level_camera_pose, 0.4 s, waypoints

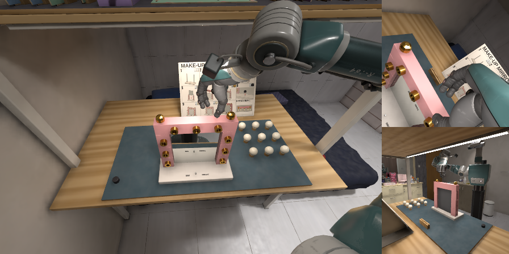R 55 265 341, 0 100 0, -55 0 83, 37, tips 15 21 124, 24 73 126, 6 72 125, -10 40 66, -22 39 60. Base. Head -17 45. Camera 592, 0 71 71, 100 0 0
R514566335500600500445500583037t500500500i500500500m500500500r500500500l500500500 B500500500 E500500

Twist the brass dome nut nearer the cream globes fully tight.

B480447500
